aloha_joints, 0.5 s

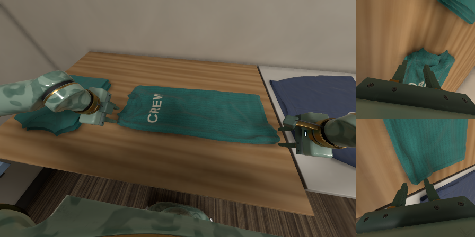R joints 92 82 -89 139 -144 87 -53, 434 -321 68, 40 0 -92, 92 0 40, 42. L joints 92 78 -88 140 -146 89 129, 439 302 70, 40 0 -91, 91 0 40, 42. Torso joints 224. Base. Head 9 54. Camera 189 11 447, 58 9 -81, 15 -99 0
[1.603, 1.367, -1.530, 2.437, -2.549, 1.559, 2.249, 0.38, 1.610, 1.434, -1.547, 2.433, -2.519, 1.510, -0.930, 0.38, 0.224, 0.000, 0.000, 0.000, 0.150, 0.948]

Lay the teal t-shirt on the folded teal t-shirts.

[1.738, 1.297, -1.448, 2.397, -2.355, 1.799, 2.112, 0.45, 1.811, 1.357, -1.537, 2.401, -2.335, 1.758, -1.055, 0.45, 0.224, 0.000, 0.000, 0.000, 0.150, 0.947]
